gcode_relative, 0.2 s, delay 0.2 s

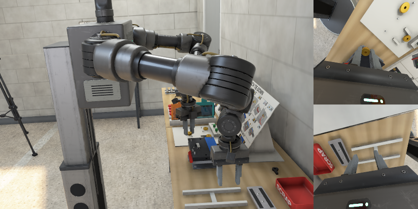R 440 -278 95, 0 0 -100, -100 -3 0, 46. L 357 128 93, 0 0 -100, 89 47 0, 24. Base. Camera 232 -1069 637, -1 95 -32, 100 -1 -6

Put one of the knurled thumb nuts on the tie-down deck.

T2 G91 G1 X0.9 Y-7.2 Z-2.3 A0.1 B0.0 C3.3 S0.0
